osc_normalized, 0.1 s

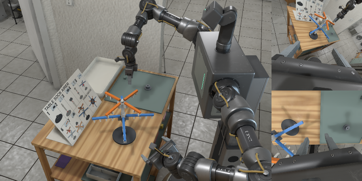R 479 -311 272, 0 0 -100, -14 -99 0, 54. L 371 323 390, 34 -79 -52, -77 -55 33, 110. Base. Camera 449 1087 1368, 0 -76 -65, -100 1 -1

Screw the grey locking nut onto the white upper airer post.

[-0.073, -0.097, -0.075, 0.000, -0.003, 0.102, 0.02, 0.000, 0.000, 0.000, 0.000, 0.000, 0.000, -1.00, 0.000, 0.000, 0.000]
